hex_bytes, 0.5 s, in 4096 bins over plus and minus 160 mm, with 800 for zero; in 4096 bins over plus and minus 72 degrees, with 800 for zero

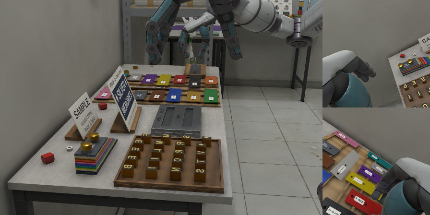R 132 289 1464, -3 100 -1, -99 -2 12, 32, tips 21 32 153, 30 84 154, 6 84 154. L 62 123 645, 0 100 0, 100 0 5, 119, tips 22 14 152, 30 -130 154, 6 -130 154. Base. Camera 415, 0 34 94, 100 0 0

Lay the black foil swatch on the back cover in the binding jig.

8167CC8F6800800800BB58008008008008008008008008007FC8067FE800800800000800800800800800800800800800800800800
